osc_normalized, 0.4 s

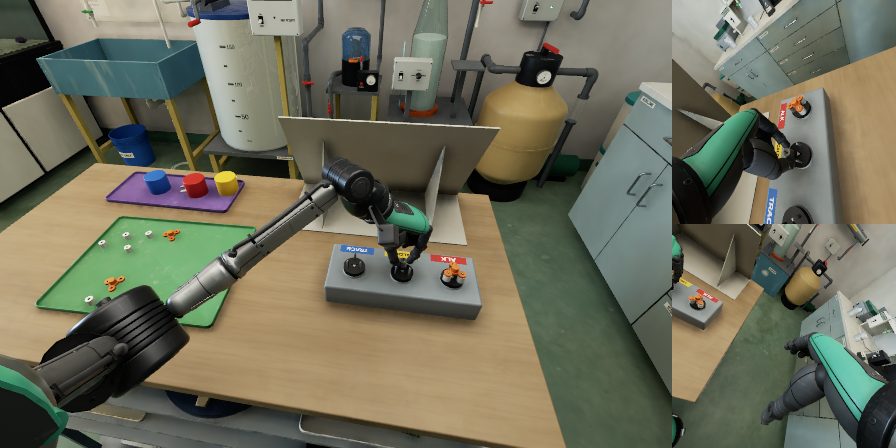R 381 -321 257, -1 0 -100, 100 0 -1, 96, tips 15 -12 123, 21 106 124, 4 106 125, -13 107 122, -28 104 102. L 525 30 82, 2 -2 -100, -58 82 -3, 6, tips 15 -31 125, 16 -59 126, 7 -44 67, -10 -41 59, -21 -40 54. Base. Head 17 39. Camera 103 25 531, 71 23 -66, 30 -96 -1

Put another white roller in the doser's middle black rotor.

[0.000, 0.000, 0.000, 0.000, 0.000, 0.000, -1.00, 0.000, 0.000, 0.000, 0.000, 0.000, 0.000, 0.000, 0.000, 0.000, 0.000, 0.000, 0.000, 0.000, 0.000, 0.000, 0.000, 0.089, 0.121, -0.001, -0.002, 0.027, 0.68, -0.002, 0.031, -0.005, -0.006, -0.051, -0.007, 0.000, 0.000, 0.033, 0.002, 0.011, 0.017, -0.003, 0.000, 0.012, 0.000, 0.000, 0.000, 0.000, 0.000]
